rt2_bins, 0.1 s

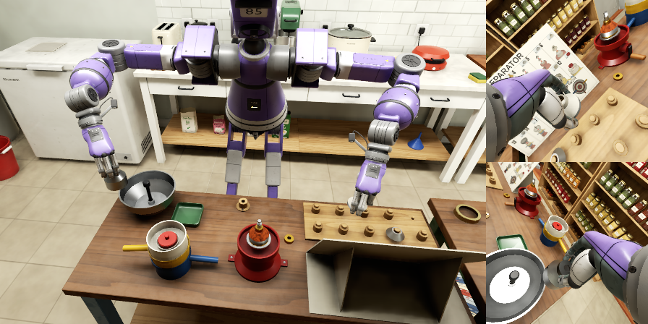R 444 -407 233, 0 0 -100, 81 58 0, 31, tips 15 23 124, 21 69 125, 4 69 125, -13 64 122. L 445 346 160, 1 -1 -100, -95 31 -1, 54, tips 15 -13 125, 23 -82 125, 7 -82 125, -10 -41 62. Base. Camera 1124 70 827, -78 -8 -62, -10 99 0

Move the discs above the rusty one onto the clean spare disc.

0 128 128 128 128 128 128 212 128 128 128 128 128 128 128 128 128 128 128 128 127 147 123 129 127 137 150 128 128 128 128 128 128 128 128 128 128 128 128 128 128 128
